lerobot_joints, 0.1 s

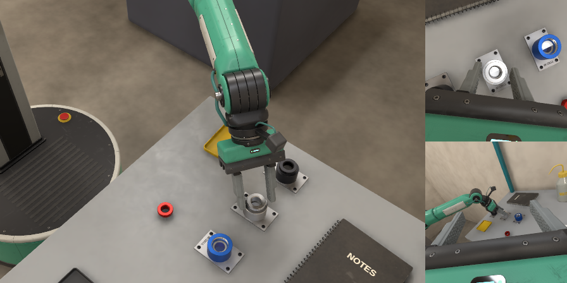R joints 18 40 17 123 -95 61 -5, 569 -324 319, 74 67 -7, 64 -73 -22, 110. L joints 76 6 -76 47 -113 60 6, 848 0 45, 42 -26 -87, -56 -83 -2, 48. Torso joints 623. Camera 1087 -478 845, -37 51 -77, 78 62 4
{"right_j1.pos": 17.7, "right_j2.pos": 39.9, "right_j3.pos": 16.8, "right_j4.pos": 123.4, "right_j5.pos": -95.1, "right_j6.pos": 60.5, "right_j7.pos": -5.3, "right_grip.pos": 100, "left_j1.pos": 75.8, "left_j2.pos": 6.4, "left_j3.pos": -75.8, "left_j4.pos": 47.2, "left_j5.pos": -112.7, "left_j6.pos": 59.9, "left_j7.pos": 6.0, "left_grip.pos": 44, "t1.pos": 622.8}

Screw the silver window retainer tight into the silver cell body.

{"right_j1.pos": 17.7, "right_j2.pos": 39.9, "right_j3.pos": 16.7, "right_j4.pos": 123.4, "right_j5.pos": -95.1, "right_j6.pos": 60.5, "right_j7.pos": -5.3, "right_grip.pos": 100, "left_j1.pos": 76.9, "left_j2.pos": 4.6, "left_j3.pos": -79.3, "left_j4.pos": 48.5, "left_j5.pos": -122.2, "left_j6.pos": 62.9, "left_j7.pos": 33.0, "left_grip.pos": 44, "t1.pos": 622.8}
